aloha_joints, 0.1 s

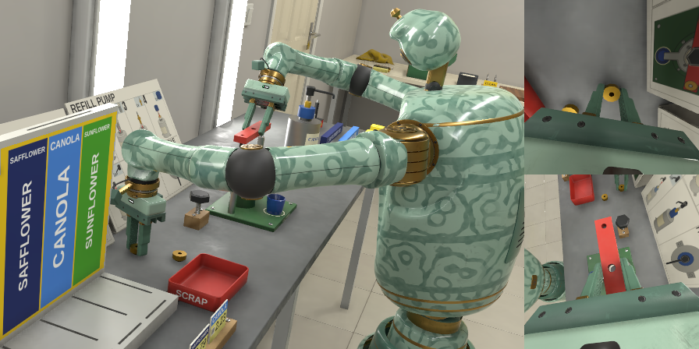R joints 108 25 -82 89 -88 81 -60, 532 21 215, -9 61 -79, 99 15 0, 32. L joints 96 59 -93 79 -121 96 64, 564 421 16, -2 0 -100, 96 -29 -2, 27. Torso joints 210. Base. Camera -173 1468 639, 40 -86 -32, -88 -46 15
[1.673, 1.030, -1.618, 1.384, -2.114, 1.681, 1.122, 0.25, 1.887, 0.441, -1.434, 1.555, -1.532, 1.412, -1.043, 0.29, 0.210, 0.000, 0.000, 0.000]

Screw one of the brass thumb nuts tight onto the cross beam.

[1.673, 1.031, -1.617, 1.386, -2.115, 1.681, 1.123, 0.16, 1.880, 0.446, -1.434, 1.559, -1.533, 1.406, -1.044, 0.20, 0.210, 0.000, 0.000, 0.000]
